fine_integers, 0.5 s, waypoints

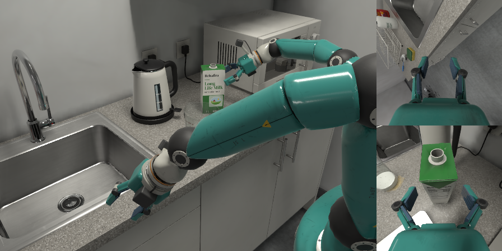R 772 -170 145, 53 69 -50, 80 -61 1, 96. L 409 509 167, 55 29 -78, -60 -52 -61, 50. Camera -55 732 666, 64 -56 -52, -66 -75 -1
77181,-17035,14544,-21454,-10685,-12431,9600,40853,50857,16742,-22901,11146,-5210,5016

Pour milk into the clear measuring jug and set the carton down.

72666,-22845,20684,-21446,-10700,-12415,9600,40898,50861,16748,-22897,11145,-5213,5015
